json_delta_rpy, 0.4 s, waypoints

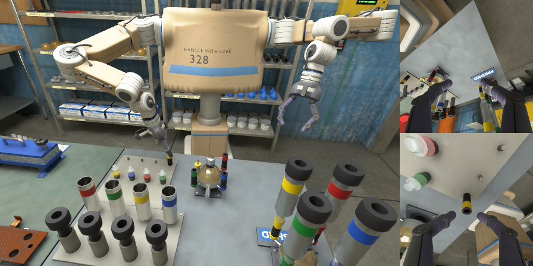R 245 -187 826, -11 33 -94, -95 -31 0, 40, tips 0 -28 146, 0 28 146. L 343 249 1001, 27 -22 -94, 65 76 0, 54, tips 0 36 146, 0 -35 147. Base. Camera 950 -104 1357, -84 5 -54, 4 100 3

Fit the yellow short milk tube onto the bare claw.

{"right": {"position": {"x": -0.6, "y": 0.7, "z": -20.6}, "grip": 0.20, "thumb": {"thumb_x": 0.0, "thumb_y": 9.1, "thumb_z": 0.0}, "index": {"index_x": 0.0, "index_y": -6.9, "index_z": 0.0}}, "left": {"position": {"x": 0.1, "y": -0.1, "z": -0.1}, "rotation": {"roll": -0.1, "pitch": 0.0, "yaw": 0.0}, "thumb": {"thumb_x": 0.0, "thumb_y": 0.7, "thumb_z": -0.1}, "index": {"index_x": 0.0, "index_y": -0.4, "index_z": 0.1}}, "base": {"forward": 0.2, "left": -0.1, "turn_left": 0.0}}
